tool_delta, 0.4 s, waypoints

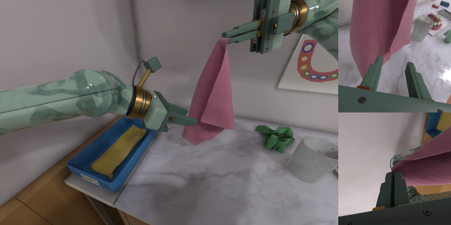R 139 5 339, -95 26 -16, 25 97 4, 3. L 48 184 273, 83 46 31, 34 1 -94, 39. Base. Head -25 32. Camera 424, 0 53 85, 100 0 0

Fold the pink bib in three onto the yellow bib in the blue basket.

R496501498500494499501 L506503500490498504500 B500500500
